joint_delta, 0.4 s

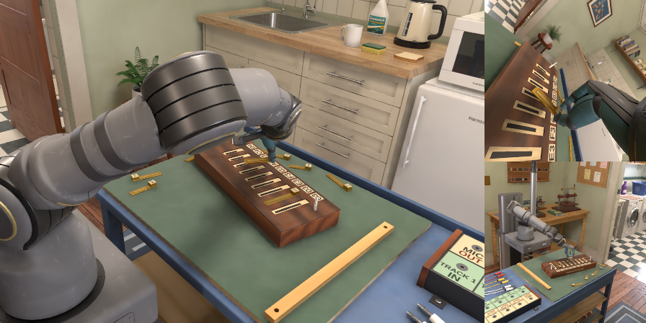R joints 64 54 71 105 -32 20 -45, 560 22 110, 25 1 -97, 63 76 18, 4, tips 13 28 104, 13 50 105, 6 38 54. Torso joints 567. Base. Camera -59 -483 540, 63 60 -49, 71 -70 5

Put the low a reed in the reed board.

R422707559344475686271496t501506498i501494498m500499501 B500500500
